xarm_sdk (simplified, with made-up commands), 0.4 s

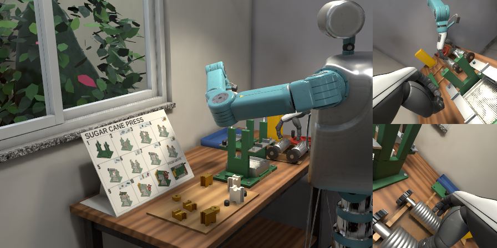R 373 -276 93, -1 0 -100, 100 8 -1, 66, tips 15 6 124, 21 87 125, 4 88 125. L 510 -4 227, 5 1 -100, -1 100 1, 9, tips 16 -35 124, 21 -59 125, 4 -59 125. Base. Camera -343 1433 647, 58 -77 -26, -80 -60 -2
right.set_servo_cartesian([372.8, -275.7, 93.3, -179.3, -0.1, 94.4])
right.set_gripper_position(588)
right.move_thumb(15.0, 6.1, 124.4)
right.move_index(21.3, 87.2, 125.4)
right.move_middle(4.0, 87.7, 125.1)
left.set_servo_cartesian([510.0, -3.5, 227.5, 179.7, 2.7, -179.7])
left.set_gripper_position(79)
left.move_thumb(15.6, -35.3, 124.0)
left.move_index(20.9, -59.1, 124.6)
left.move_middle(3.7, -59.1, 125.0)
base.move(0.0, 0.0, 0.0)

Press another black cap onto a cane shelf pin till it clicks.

right.set_servo_cartesian([372.6, -275.6, 93.3, -179.3, -0.1, 94.4])
right.set_gripper_position(587)
right.move_thumb(15.4, 5.7, 124.4)
right.move_index(20.6, 87.5, 125.1)
right.move_middle(4.1, 87.8, 125.1)
left.set_servo_cartesian([492.4, -69.6, 184.5, 179.9, 3.0, -179.6])
left.set_gripper_position(0)
left.move_thumb(17.5, -49.2, 119.0)
left.move_index(20.2, -51.3, 121.8)
left.move_middle(4.1, -53.6, 122.5)
